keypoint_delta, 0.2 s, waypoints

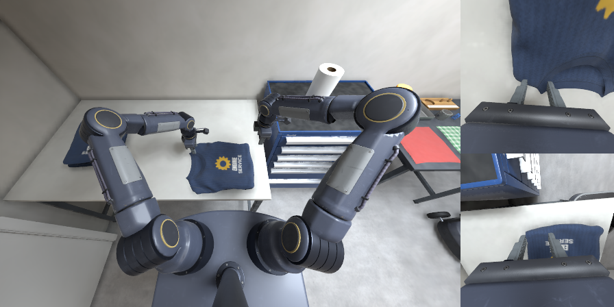R 149 600 476, 0 99 11, 0 11 -99, 46. L -206 731 503, 0 100 1, 0 1 -100, 41. Base. Head 0 57. Camera 1587, 0 84 54, 100 0 0

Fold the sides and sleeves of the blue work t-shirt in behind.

R500500500 L499512501501500496501501496 B500500500
